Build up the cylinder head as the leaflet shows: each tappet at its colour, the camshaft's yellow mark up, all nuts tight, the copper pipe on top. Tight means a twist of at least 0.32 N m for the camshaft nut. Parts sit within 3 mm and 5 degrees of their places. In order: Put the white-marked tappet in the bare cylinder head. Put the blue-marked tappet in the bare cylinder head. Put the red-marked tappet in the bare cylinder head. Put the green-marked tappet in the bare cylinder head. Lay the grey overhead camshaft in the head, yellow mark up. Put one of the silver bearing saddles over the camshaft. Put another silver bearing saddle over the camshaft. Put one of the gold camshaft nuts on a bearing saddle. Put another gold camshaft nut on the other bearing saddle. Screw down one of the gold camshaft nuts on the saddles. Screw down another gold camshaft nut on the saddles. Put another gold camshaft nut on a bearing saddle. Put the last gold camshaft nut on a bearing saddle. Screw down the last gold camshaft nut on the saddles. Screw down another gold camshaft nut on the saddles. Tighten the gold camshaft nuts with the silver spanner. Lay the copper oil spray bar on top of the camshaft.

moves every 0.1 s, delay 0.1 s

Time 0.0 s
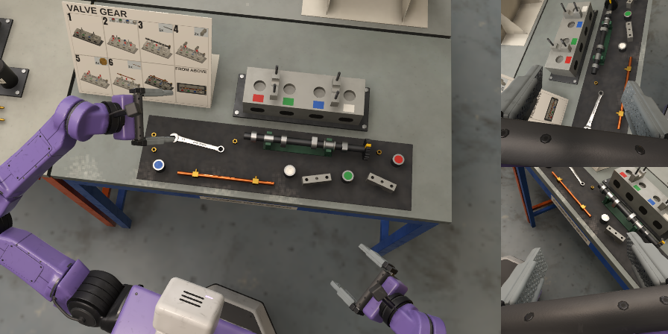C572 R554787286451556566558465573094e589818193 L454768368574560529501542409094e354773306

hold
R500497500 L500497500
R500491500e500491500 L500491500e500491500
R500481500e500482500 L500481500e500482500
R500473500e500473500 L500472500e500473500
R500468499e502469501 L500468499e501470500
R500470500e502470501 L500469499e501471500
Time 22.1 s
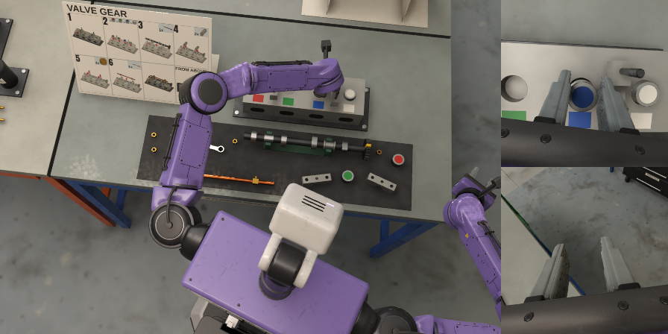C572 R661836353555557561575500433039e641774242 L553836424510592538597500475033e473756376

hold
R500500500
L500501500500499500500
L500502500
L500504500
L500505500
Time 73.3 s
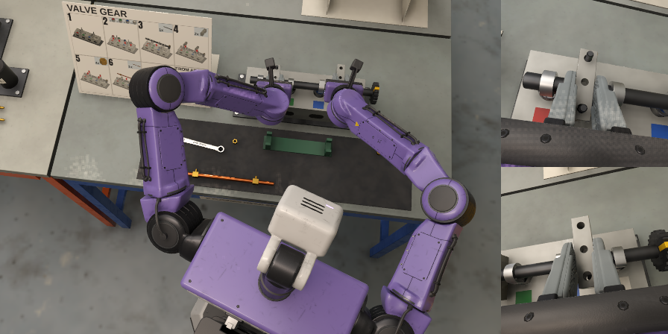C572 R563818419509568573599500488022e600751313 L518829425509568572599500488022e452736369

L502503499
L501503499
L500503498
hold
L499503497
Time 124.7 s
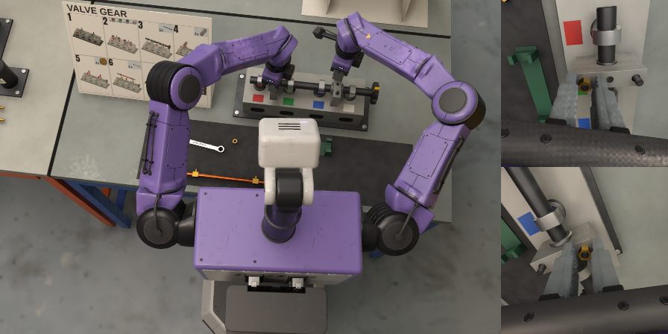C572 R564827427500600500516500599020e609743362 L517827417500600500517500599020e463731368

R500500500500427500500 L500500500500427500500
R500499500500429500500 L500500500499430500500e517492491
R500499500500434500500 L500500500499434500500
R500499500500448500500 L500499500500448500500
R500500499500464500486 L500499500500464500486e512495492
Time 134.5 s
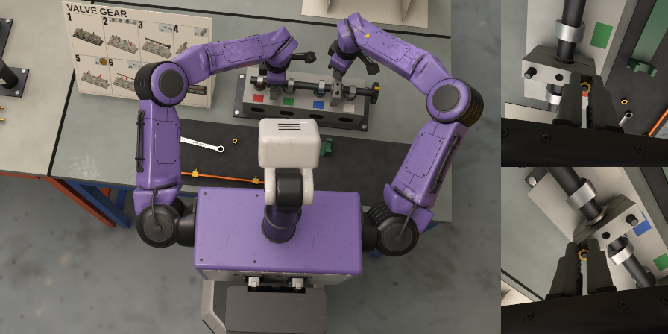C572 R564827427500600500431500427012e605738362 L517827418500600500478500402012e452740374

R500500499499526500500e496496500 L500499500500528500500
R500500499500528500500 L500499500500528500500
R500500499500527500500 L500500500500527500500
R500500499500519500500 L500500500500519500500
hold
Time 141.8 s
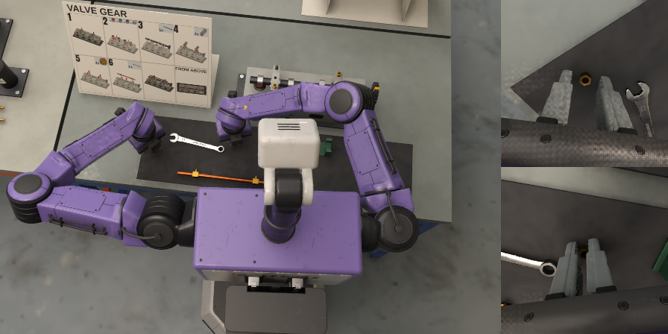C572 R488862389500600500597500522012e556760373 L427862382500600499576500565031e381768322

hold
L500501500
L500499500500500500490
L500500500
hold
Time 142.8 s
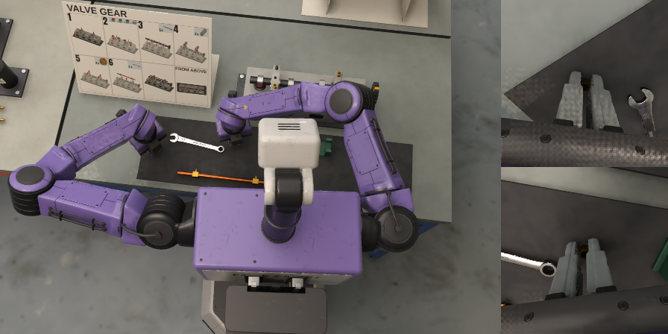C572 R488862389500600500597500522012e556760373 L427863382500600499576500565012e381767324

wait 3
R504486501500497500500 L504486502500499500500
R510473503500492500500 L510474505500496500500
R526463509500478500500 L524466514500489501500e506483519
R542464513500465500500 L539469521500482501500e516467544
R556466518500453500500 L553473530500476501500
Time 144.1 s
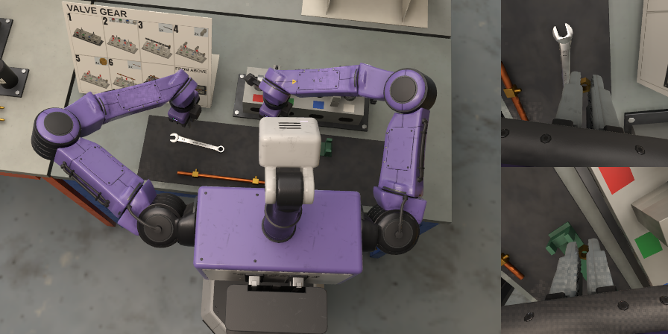C572 R522837399499600501533499594012e589742369 L459842400499600500534501594012e400750354

R565465521499445499500 L562472535500471499500
R565466521499445499500 L563473536500472500500
R563466521500446499500 L563473536500471499500
R560468519500448499500 L563473536501472500500
R553473517500455499500e527491478 L562472535501471499500
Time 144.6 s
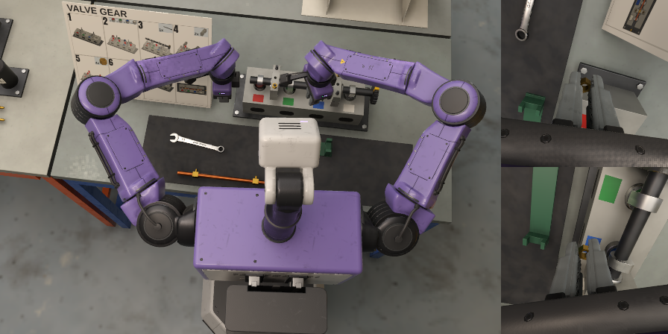C572 R551821409499600500449499586012e610736358 L489829416499600499488501599012e422747370

R543480514500463499500 L561472535501472500500
R530495510499474499500 L559474534501472499500
R519507507500484499500 L555476532501474500500
R510511503500492499500 L548480528501478499500
L539486523501482499500
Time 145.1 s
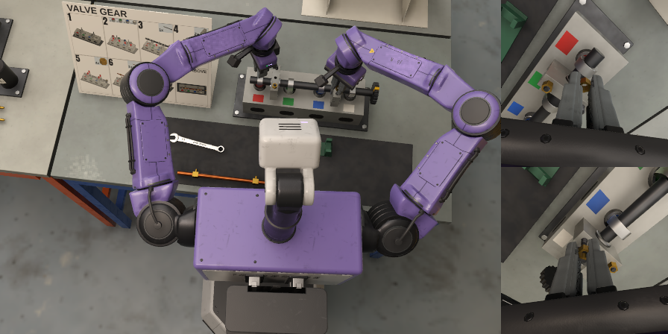C572 R562820412500600500425500566012e615736354 L511820428499600499455501589012e448747377

L527498517501487499500
L515508511501491500500
L506511506
hold
hold
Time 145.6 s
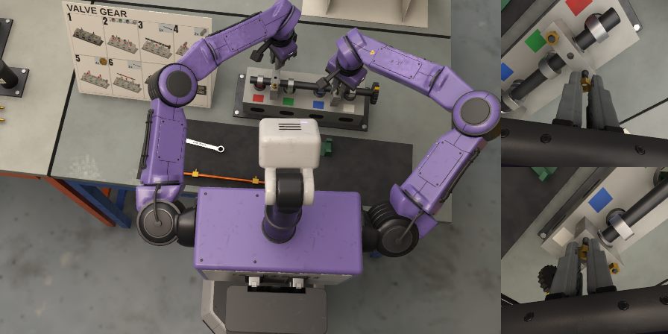C572 R562821412500600500424500565012e616736354 L519821432500600499444500583012e457751378

hold
hold
R500500500 L500500500
R500501501 L500501500
R500503501499500500500 L500503500
R500505501 L500504499
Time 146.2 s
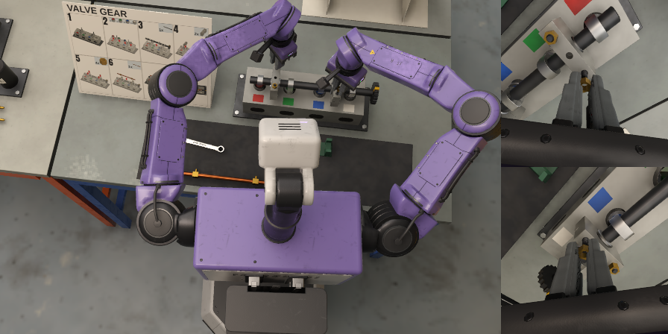C572 R562821412500600500424500565012e615736354 L519821432500600500444500583012e457751378

R500506500 L500505499501500500500
R500506500 L500506500
R500506500 L500506500
R499506499 L500506500
R499507500 L500506500
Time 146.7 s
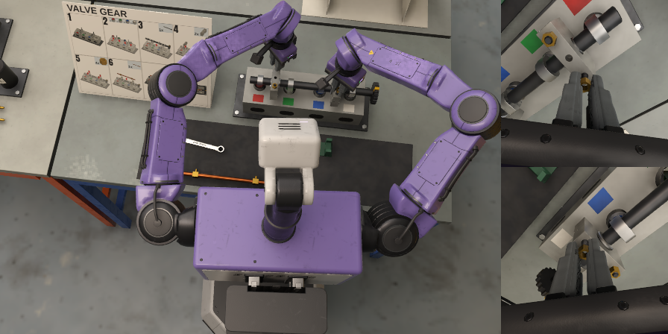C572 R562824412500600499424501565012e615738355 L519824432500600501444499583012e457752378

R500507500 L500506500
R500506500 L500506500
L500504500
R500501500
hold
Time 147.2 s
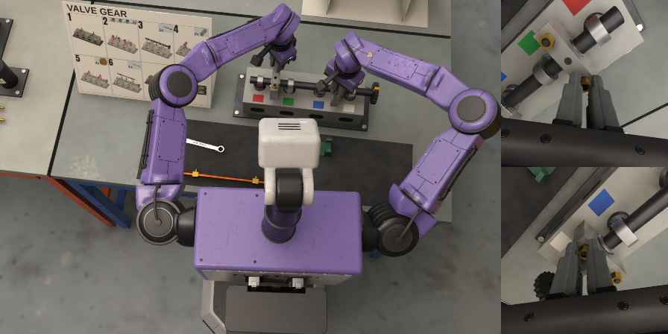C572 R562826412500600499424501565012e615738356 L519826432500600501444499583012e457753379

hold
R500501500500524500500 L500501500500523500500
R500501500500547500500 L500501500500545500500
R500501500500566500500 L500501500500563500500
R500501500500570500500 L500501500500566500500
R500501500500571500500 L500501500500567500500
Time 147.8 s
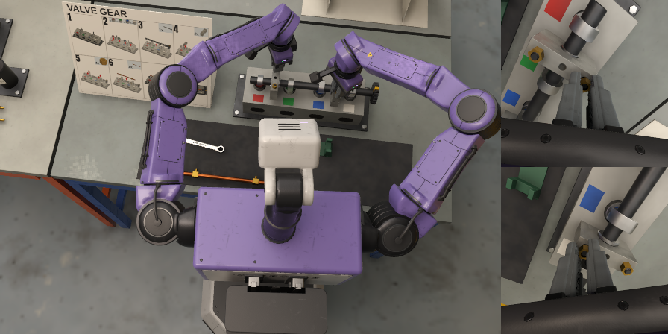C572 R562826412500600499467501595012e615738356 L519826432500600501491500600012e457753379

R500501500500572500500 L500501500500567501500
R500501500500572500500e496496500 L500501500500568501500
R500501500500572500500 L500501500500568501500
R500501499500571499500 L500501500500568500500
R500501499499571500500 L500501500500567500500
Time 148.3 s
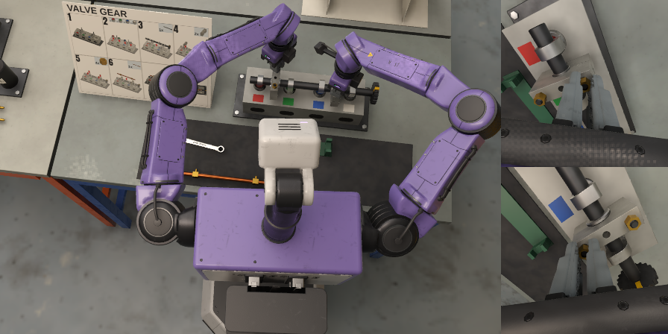C572 R562826412500600500575500567012e614737356 L519826432500600500585500553012e457753379

R500501499499571500500 L500501500500567500500
R500501499499571500500 L500501500500567500500
R500501499499571499500 L500501500500568500500
R500501499499571500500 L500501500500568500500
R500501499499571500500 L500501500500568500500
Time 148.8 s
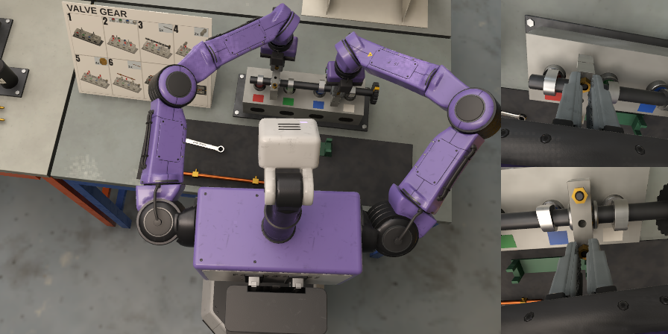C572 R562826412500600500595500468012e614736356 L519826432500600500590500456012e457754379

R500501499499571500500 L500501500500567500500
R499501499499571500500e494494500 L500501500500567500500
R499501499499571500500 L500501500500567500500
R499501499499571499500 L500501500500568500500
R499501499499571500500 L500501500500568500500
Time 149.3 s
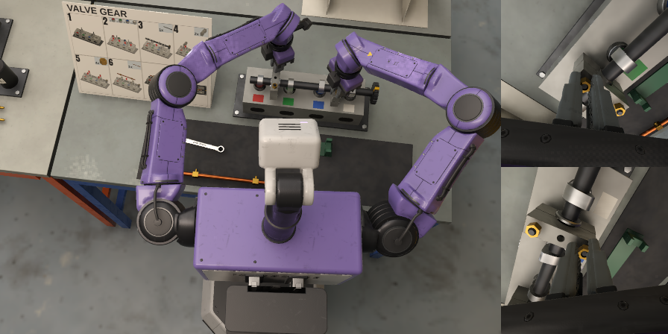C572 R562826412500600500518500402012e612734355 L519826432500600500512500401012e457754379

R499501500499571500500 L500501500500568500500
R499501500500568500500 L500501500500565500500
R499501500500556500500 L500501500500553500500
R499501500500541500500 L500501500500539500500
R499501500499530500500 L500501500500528500500
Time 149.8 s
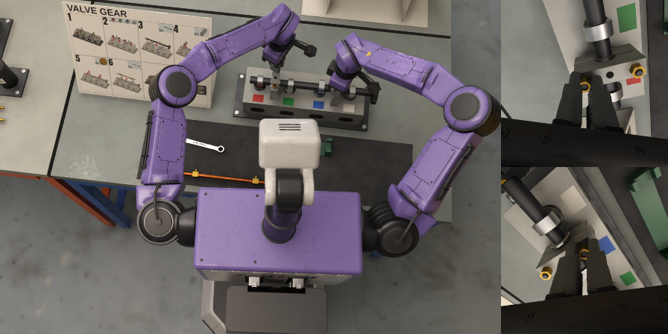C572 R562826412500600500433500426012e611733355 L519826432500600500432500427012e457754379

R499501500499525500500e495496501 L500501500500524500500
R498502498499524500500e472476498 L500501499500523500500
R498502499499523500500e450461494 L500501499500522500500
R499502500500522500510e439458492 L500501499500521500510
R499501500500516499508e454473494 L500501500500515500508
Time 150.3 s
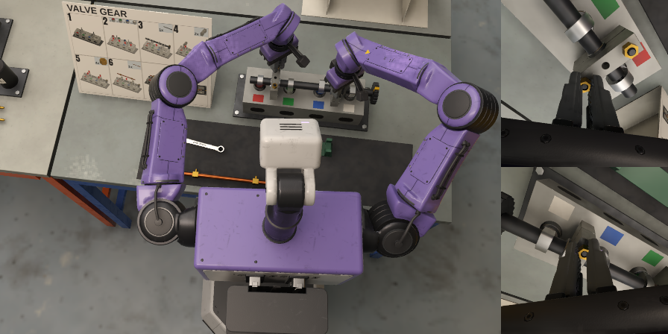C572 R562826412499600499413499451012e598723354 L519826432500600500412500452015e457754379

hold
L501499501
hold
R502500500
hold
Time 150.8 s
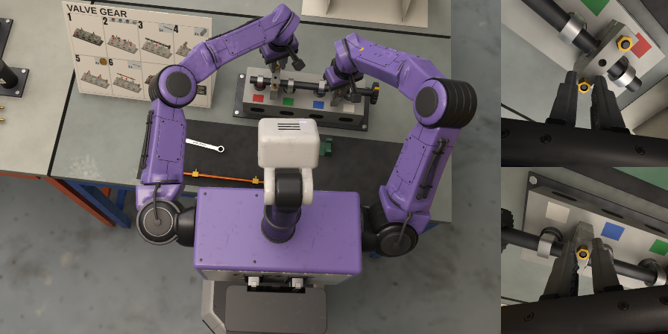C572 R562826412500600500408500461020e592719353 L519826432500600500408500461020e457754379

hold
hold
hold
hold
hold
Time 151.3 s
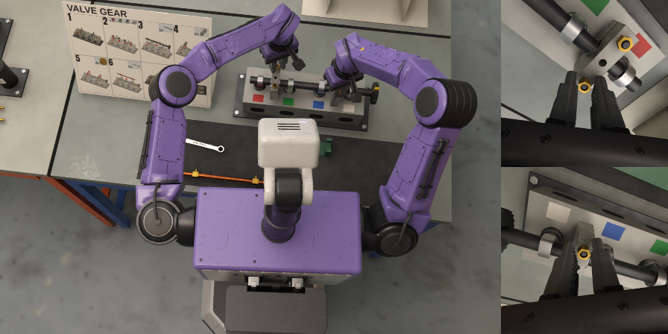C572 R562826412500600500408500461020e592719353 L519826432500600500408500461020e457754379

R500500500500476501500 L499500500500476500500
R499500500500451501500 L499500500500451499500e500496499
R500500500501432501500 L500500500500432499500
R501500500501427500500e517509502 L501500500500427500500
R501500500501427500500 L501500499500427500500
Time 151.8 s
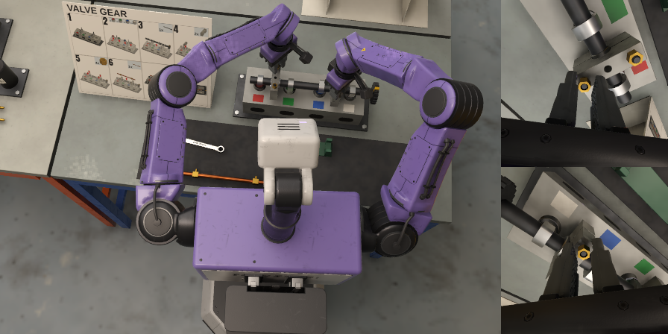C572 R562826412499600500451500413020e598722354 L519826432500600500451500413020e457753379

R500500500500427500500 L500500499500426500500
R499500500500427500500 L499500500500427500500
R499500500500427500500 L499500500500427500500
R500500500501427500500e511509501 L500500500500427500500
R500500500501427500500 L500500500500426500500
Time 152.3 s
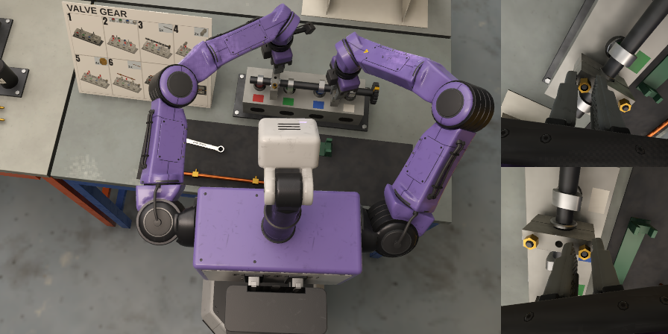C572 R562826412500600500545500411020e605727355 L519826432500600500545500411020e457753379

R500500499501426500500 L500499500500426500500
R500500499500426500500 L500499500500426500500
R500500500500427500500 L500500499500427500500
R500500500500427500500e506506502 L500500500500427500500
R500500501500427500500 L500500500500427500500
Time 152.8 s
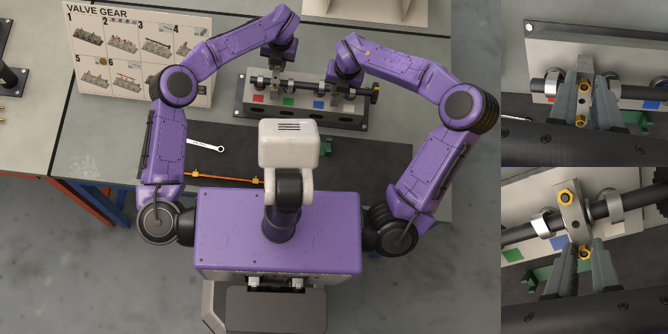C572 R562826412500600500600500499020e609731355 L519826432500600500600500500020e457753379

R500500500500427500500 L500500500500427500500
R500500500500427500500 L499500499500427500500
R500500500500427501500 L500500499500426500500
R500500500500426501500 L500500500500426500500
R500500500500426500500e504504500 L500500500500426500500
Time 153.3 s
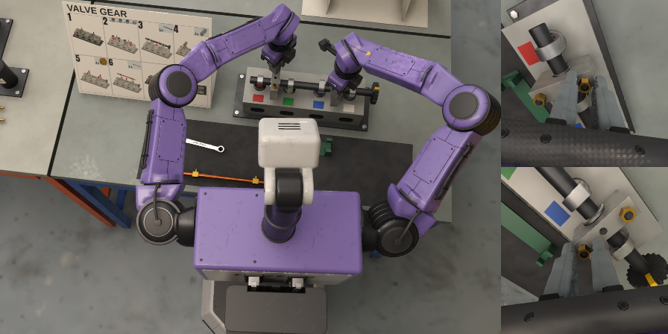C572 R562826412500600500547500588020e611734356 L519826432500600500546500589020e457753379

R500500500501427500500 L500500500500427500500
R499500500501427500500 L500500500500427500500
R499500499500429500500 L500500500500429500500
R500500499500435500500 L500500500500435499500e501498500
R500500500500452500500 L500500500500452499500
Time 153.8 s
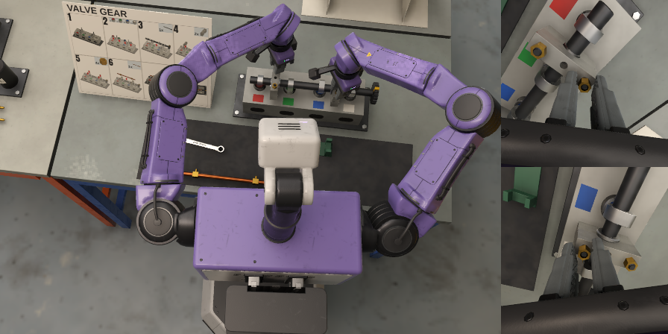C572 R562826412500600500436500577020e613736356 L519826432500600500436500577020e457753379

R500500500500471500500 L500500499500471500500
R500500500500484500500 L504504492497487501500e517482493
R500500500500489500486 L503503494498491500486e536461483
R500500500500492500500 L499499501500492500500e539457479
R501499499 L501496501501494499500
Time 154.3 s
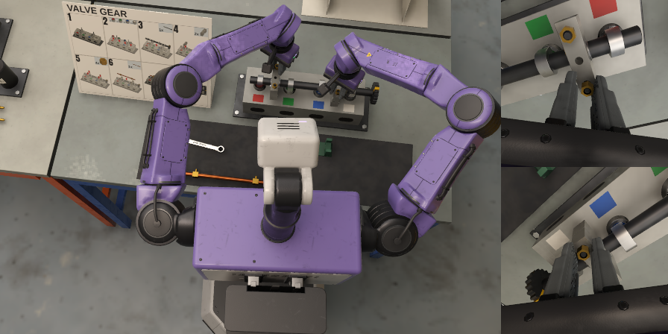C572 R562826412500600500416500554012e614736356 L519827432500600499417500555012e465744375

hold
hold
hold
R500499500500524500500e497496500 L501496501501524500500
R500499500500549500500 L501496501501549499500
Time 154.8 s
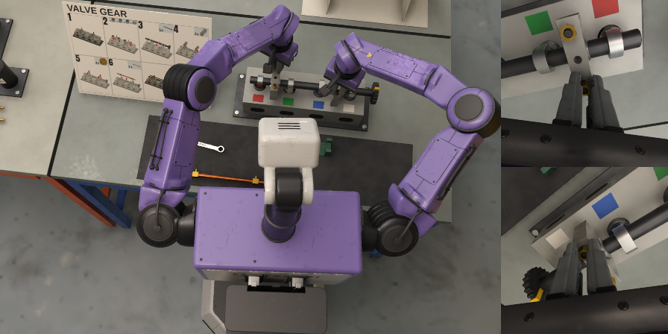C572 R562826412500600500415500552012e613736356 L519827432500600499415500552012e468741373

R500499500500569500500 L501496501501569499500
R500499500500573500500 L502496501501573499500
R500499500500573500500e496495499 L502496501501574499500e495504502
R500499500500573500500 L502496500500574499500
R500499500500573500500 L502496500500575499500
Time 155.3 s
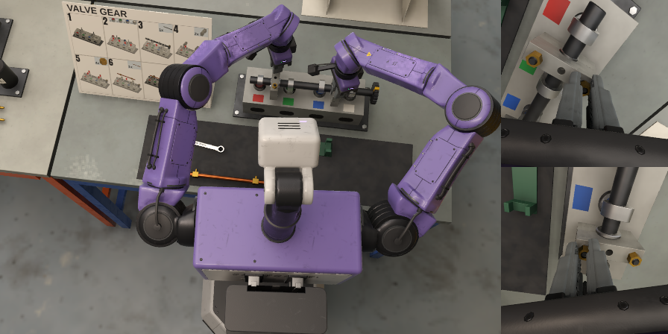C572 R562826412500600500497500600012e612734355 L519827432500600500495500600012e465744375

R500499500500573500500 L502496500500575499500
R500499500500573500500e494493500 L502496499500575499500
R500499500500573500500 L502496499500574499500
R500499500500573500500 L502496498500574500500
R500499500500573500500 L501496498500574500500
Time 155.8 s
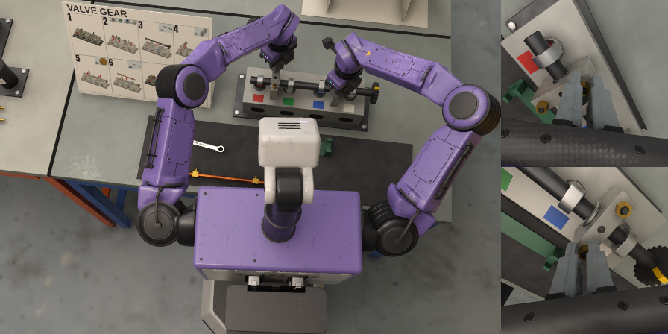C572 R562826412499600500592501540012e610732355 L519827433500600500591500541012e463746376

R500499500500574500500e491492499 L501496498500575500500
R500499500500574499500 L501496498500575500500
R500499500500574499500 L500496498500575500500e498501501
R500499500500573499500 L500497498500574500500
R500499500500573499500 L500497498500574500500
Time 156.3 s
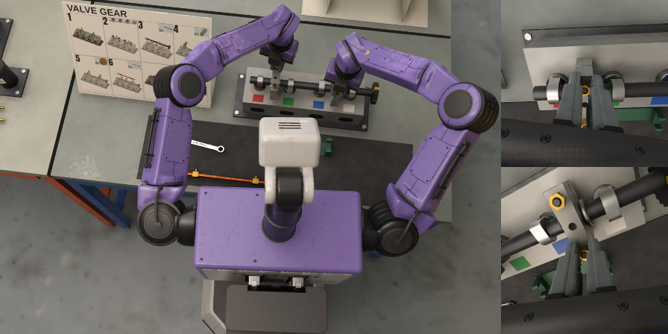C572 R562827412499600500577500436012e606728355 L519827433500600501578500437012e461747377

R500499500500573499500e487490499 L499497498500574500500
R500499500500573500500 L499497498500575500500
R500499500500573500500 L499497499500575501500
R500499500500574500500e483489498 L499497499500575501500
R500499500500573499500 L498497500500574501500
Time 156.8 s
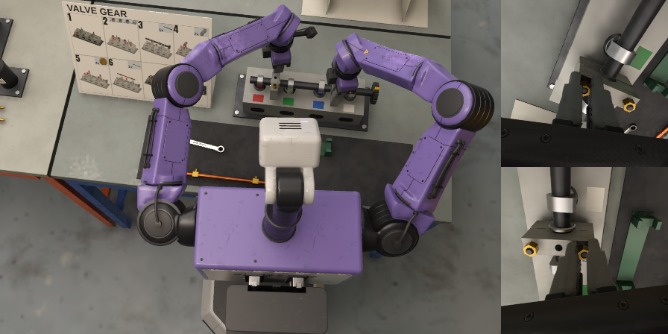C572 R562827412499600500490500400012e601724354 L520827432500600500491500400012e460749377

R500499500500571499500 L499497500500571500500
R500499500499566500500 L499496500500566500500
R500499500500552500500 L499496501500552500500
R500499500500536500510e485492498 L499496501500536500510
R500499500500519500508 L499496501501519500508
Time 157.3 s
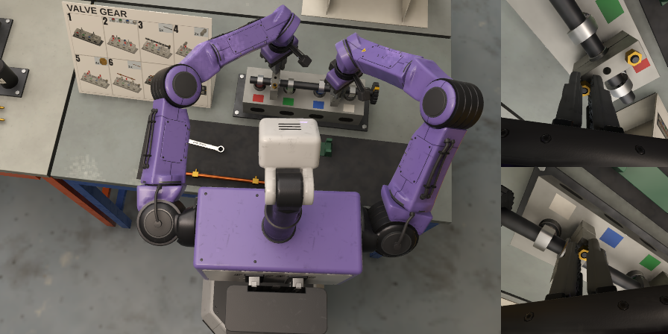C572 R562826412500600500411500454022e594720353 L519827432500600500411500454014e459751378

hold
L500501499500502500500
hold
R501500500500500500500
hold
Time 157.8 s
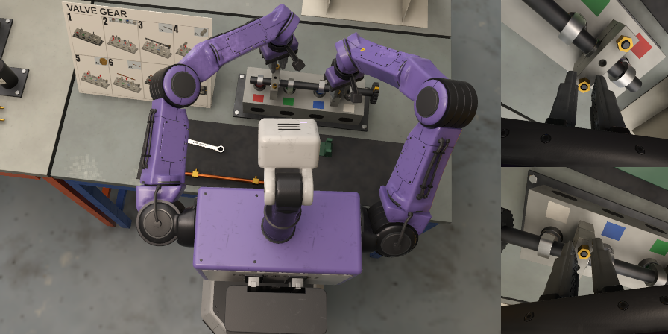C572 R562826412499600500408500461020e592719353 L519827432500600500408500461020e459750378

hold
hold
hold
R499500499500476500500 L500500500500476500500e502497499
R499500499500451499500 L500499500500452500500
R499500499500431499500 L500499500500432500500
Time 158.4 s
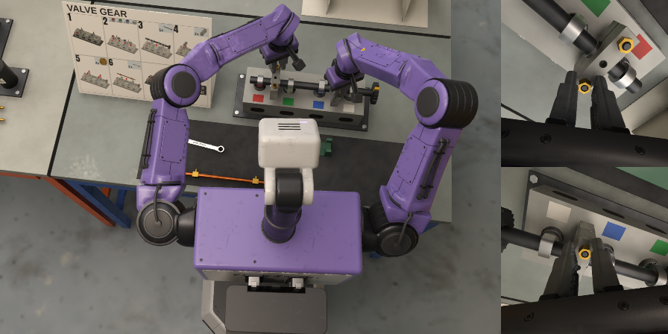C572 R562826412500600500414500449020e594720354 L519827432500600500414500449020e459750378

R500500500500427500500 L500499500500428500500
R500500500500426500500 L500500500500427500500
R500500500500426500500e515511502 L499500500500427500500e503495498
R500500500500426500500 L500500500500427500500
R500500500500426500500 L499499500500427500500
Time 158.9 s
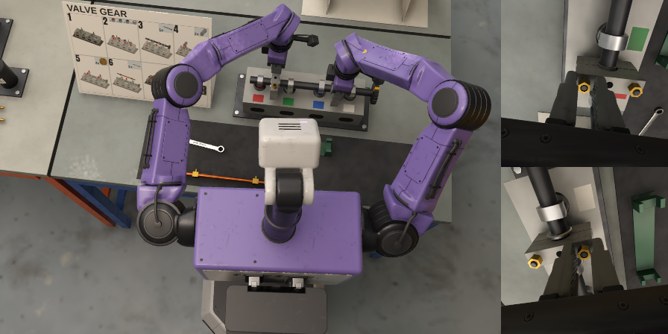C572 R562826412500600500505500400020e602725354 L519827432500600500503500400020e460748377

R500500500500426500500 L500499500500427500500
R500500500500426500500e510508502 L500499500500427500500
R500500500500426500500 L501500500500427500500
R500499500500426500500 L500500500500427500500
R500500500500427500500 L499500500500427500500
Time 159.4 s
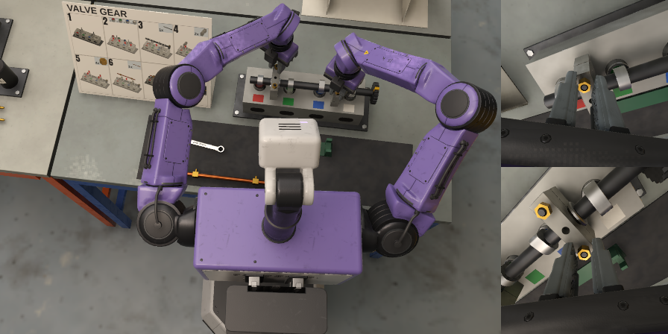C572 R562826412500600500591500459020e607729355 L519826432500600500590500456020e461747377

R500500500500427500500 L499500500500427500500e504494497
R500500500500426500500 L500500499500427500500
R500500500500426500500e505505500 L500500500500427500500
R500500499500426501500 L501499499500427500500
R500500500500426501500 L500500500500427500500
